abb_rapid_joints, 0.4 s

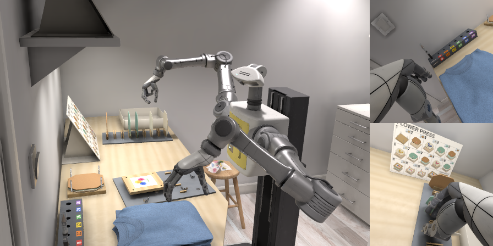R joints 47 133 -47 113 122 -60 26, 404 -598 259, -16 22 -96, 92 -32 -22, 22, tips 15 31 134, 26 69 135, 7 69 135, -11 43 72. L joints 11 84 22 130 82 -91 40, 489 464 230, 0 0 -100, -100 0 0, 104, tips 9 10 133, 25 -112 135, 7 -113 135, -11 -113 131. Torso joints 576. Base. Camera 777 1433 772, -26 -92 -30, -96 27 2
T_ROB_R: MoveAbsJ [47.3,132.6,-47.3,112.5,122.1,-60.0,25.8], vmax, fine, tool0;
T_ROB_R: g_MoveTo 22.0;
T_ROB_R: Set_thumb [15.4,31.2,134.2];
T_ROB_R: Set_index [25.9,69.3,135.5];
T_ROB_R: Set_middle [6.9,69.5,135.4];
T_ROB_R: Set_ring [-11.1,43.2,71.6];
T_ROB_L: MoveAbsJ [11.0,83.9,22.3,129.8,81.8,-91.2,40.1], vmax, fine, tool0;
T_ROB_L: g_MoveTo 103.7;
T_ROB_L: Set_thumb [8.8,9.9,133.1];
T_ROB_L: Set_index [24.9,-112.5,134.8];
T_ROB_L: Set_middle [6.5,-112.6,135.3];
T_ROB_L: Set_ring [-11.4,-113.3,131.3];
Set_torso [575.7];
Set_base [0.0,0.0,0.0];

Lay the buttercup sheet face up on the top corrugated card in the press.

T_ROB_R: MoveAbsJ [54.6,133.4,-64.7,108.1,124.0,-46.8,-3.8], vmax, fine, tool0;
T_ROB_R: g_MoveTo 22.4;
T_ROB_R: Set_thumb [14.9,31.4,134.1];
T_ROB_R: Set_index [25.9,69.2,135.5];
T_ROB_R: Set_middle [7.0,70.1,135.2];
T_ROB_R: Set_ring [-11.1,43.2,70.8];
T_ROB_L: MoveAbsJ [11.1,83.9,22.2,129.8,81.8,-91.2,40.1], vmax, fine, tool0;
